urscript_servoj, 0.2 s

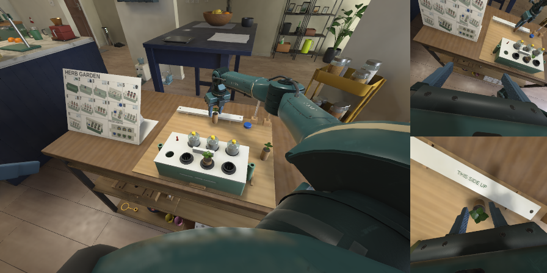R joints 76 45 -82 42 -97 72 9, 611 -472 73, 17 -3 -98, -19 -98 0, 46. L joints 120 68 -104 131 -87 51 -158, 429 149 319, 50 -51 -70, -71 -71 1, 110. Torso joints 380. Base. Head -35 44. Camera 97 -47 533, 59 -42 -69, -58 -82 0
servoj([1.3314, 0.7775, -1.4276, 0.7408, -1.6953, 1.2519, 0.1525]) # right
rq_move(149) # right
servoj([2.1024, 1.1869, -1.8093, 2.2819, -1.5198, 0.8874, -2.7555]) # left
rq_move(0) # left
set_torso([0.380])
set_base([0.000, 0.000, 0.0000])
set_head([-0.6129, 0.7599])

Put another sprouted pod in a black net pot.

servoj([1.3233, 0.7711, -1.4277, 0.7311, -1.6949, 1.2428, 0.1506]) # right
rq_move(200) # right
